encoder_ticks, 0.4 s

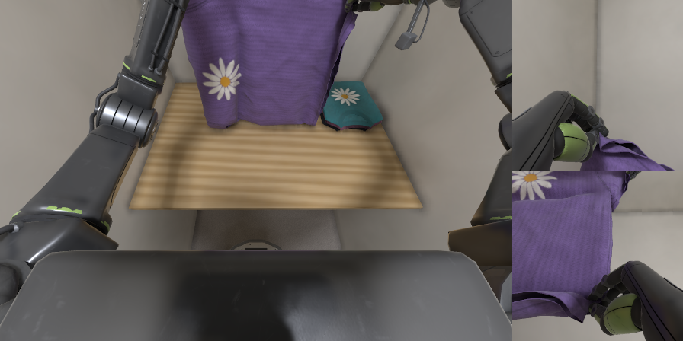R joints 90 49 -69 69 107 -38 -76, 712 -273 464, 82 -1 -57, 22 92 31, 0, tips 17 48 121, 23 60 126, 3 54 124, -12 51 122, -27 53 109. L joints 76 9 -35 81 -21 -79 80, 712 166 583, 89 0 -46, -34 -68 -65, 0, tips 11 -56 117, 23 -54 124, 2 -61 127, -12 -52 122, -28 -53 109. Torso joints 474. Base. Head 0 60. Camera 92 -2 646, 50 0 -87, 0 -100 0
3077,2602,1258,2836,3266,1614,1180,0,17,48,121,23,60,126,3,54,124,-12,51,122,-27,53,109,2915,2155,1647,2972,1808,1149,2955,0,11,-56,117,23,-54,124,2,-61,127,-12,-52,122,-28,-53,109,474,0,0,2048,2048,2730

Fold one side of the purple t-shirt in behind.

3063,2640,1246,2899,3252,1617,1216,0,21,81,99,20,33,113,5,46,119,-12,51,122,-27,53,109,2888,2182,1629,3044,1826,1097,2955,0,20,-78,102,19,-34,114,4,-44,118,-12,-51,121,-28,-53,109,474,0,0,2048,2046,2729
